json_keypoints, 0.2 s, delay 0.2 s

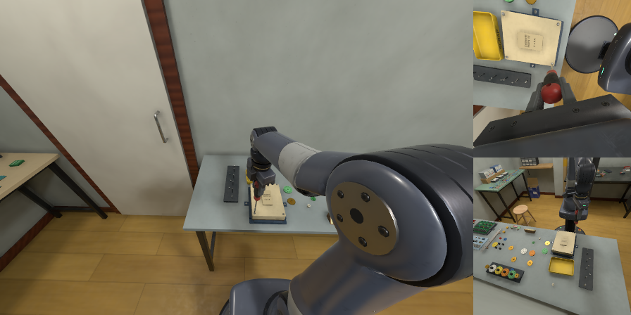R 410 80 1031, 1 0 -100, -90 -43 0, 31. Base. Camera 26 155 1504, 77 1 -64, 2 -100 0
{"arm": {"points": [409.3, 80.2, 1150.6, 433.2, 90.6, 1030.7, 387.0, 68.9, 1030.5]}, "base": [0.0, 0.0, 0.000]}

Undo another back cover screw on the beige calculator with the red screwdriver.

{"arm": {"points": [408.6, 80.4, 1145.7, 430.7, 78.1, 1025.9, 389.1, 81.9, 1025.5]}}
